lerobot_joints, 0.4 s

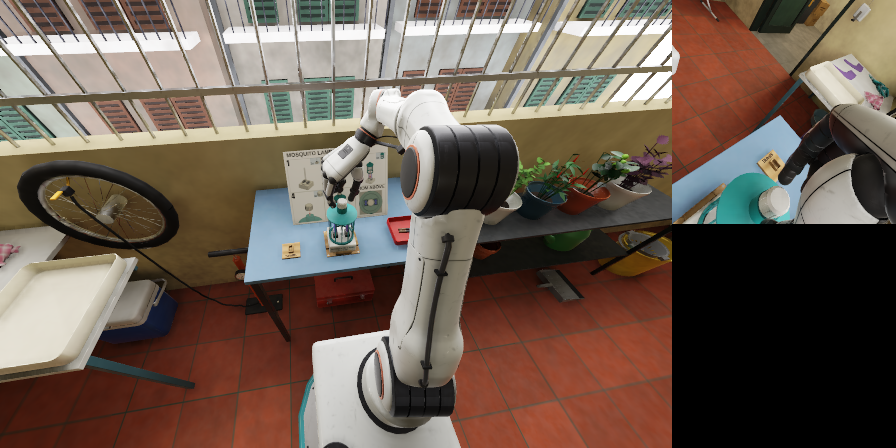R joints 8 19 88 -3 110 -158, 555 42 1113, 2 0 -100, -33 94 -1, 26, tips 21 34 177, 21 100 178, 9 62 105, -14 57 94, -31 55 84. Torso joints 551. Base. Head -9 49. Camera 20 145 1615, 65 -10 -75, -15 -99 0
{"j1.pos": 8.0, "j2.pos": 19.3, "j3.pos": 88.2, "j4.pos": -3.0, "j5.pos": 109.9, "j6.pos": -158.1, "grip.pos": 19, "thumb_x.pos": 21.2, "thumb_y.pos": 33.5, "thumb_z.pos": 177.1, "index_x.pos": 21.1, "index_y.pos": 99.6, "index_z.pos": 178.5, "middle_x.pos": 9.1, "middle_y.pos": 61.9, "middle_z.pos": 105.2, "ring_x.pos": -13.9, "ring_y.pos": 57.3, "ring_z.pos": 93.7, "little_x.pos": -30.6, "little_y.pos": 55.3, "little_z.pos": 84.3, "t1.pos": 550.8, "forward.pos": 0.0, "left.pos": 0.0, "turn_left.pos": 0.0, "pan.pos": -8.6, "tilt.pos": 48.7}

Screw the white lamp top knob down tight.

{"j1.pos": 7.8, "j2.pos": 19.9, "j3.pos": 87.6, "j4.pos": -3.7, "j5.pos": 110.8, "j6.pos": -157.7, "grip.pos": 15, "thumb_x.pos": 21.2, "thumb_y.pos": 39.5, "thumb_z.pos": 177.1, "index_x.pos": 21.1, "index_y.pos": 93.6, "index_z.pos": 178.5, "middle_x.pos": 8.9, "middle_y.pos": 62.4, "middle_z.pos": 105.0, "ring_x.pos": -14.0, "ring_y.pos": 57.4, "ring_z.pos": 93.9, "little_x.pos": -30.4, "little_y.pos": 55.4, "little_z.pos": 84.1, "t1.pos": 550.8, "forward.pos": 0.0, "left.pos": 0.0, "turn_left.pos": 0.0, "pan.pos": -8.7, "tilt.pos": 48.7}
